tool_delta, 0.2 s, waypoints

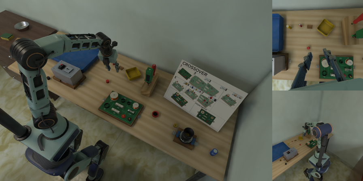R -145 801 781, 7 97 24, 97 -1 -24, 48. Base. Camera 1010, 1 80 60, 100 -1 0

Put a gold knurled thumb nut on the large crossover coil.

R507447501504497485500 B500500500
